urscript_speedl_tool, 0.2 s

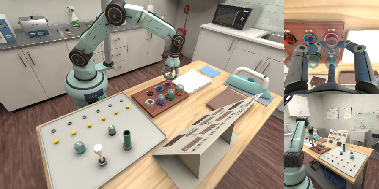R 205 493 775, -1 100 0, 99 1 12, 38, tips 0 -27 145, 23 13 145, -23 13 145. Base. Camera 588, 2 65 76, 100 -4 0

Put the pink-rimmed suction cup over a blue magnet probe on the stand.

speedl(in_tool([-0.004, 0.000, 0.073, 0.00, 0.00, 0.00]), a=5)
rq_move(214)
set_thumb([0.000, 0.000, 0.000])
set_index([0.000, 0.000, 0.000])
set_middle([0.000, 0.000, 0.000])
set_base([0.000, 0.000, 0.00])
